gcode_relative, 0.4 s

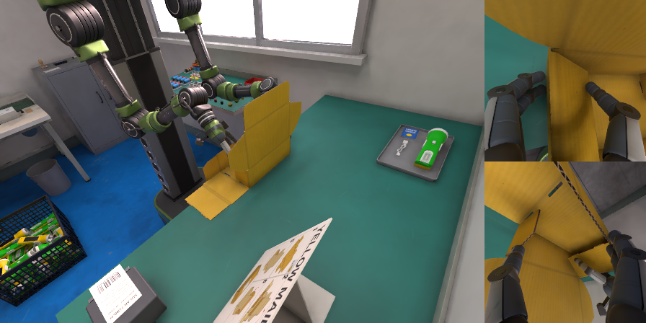R 566 -61 94, 27 36 -89, -80 60 0, 126, tips 0 -74 146, 12 72 147, -12 72 147. L 636 116 49, 62 -25 -74, -17 -97 18, 61, tips 0 40 146, 12 -38 147, -12 -37 146. Base. Camera 1082 -510 602, -57 53 -63, 74 66 -12

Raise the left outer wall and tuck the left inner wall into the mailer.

T1 G91 G1 X0.0 Y0.0 Z0.0 A0.0 B0.0 C0.0 S114.2
T1 M100 (middle) 0.0 1.8 -0.4
T2 G91 G1 X-2.7 Y1.2 Z-5.5 A3.2 B-0.3 C2.5 S55.6
T2 M100 (thumb) 0.0 0.5 -0.9
T2 M100 (index) 0.0 4.9 -0.1
T2 M100 (middle) 0.0 5.4 0.3
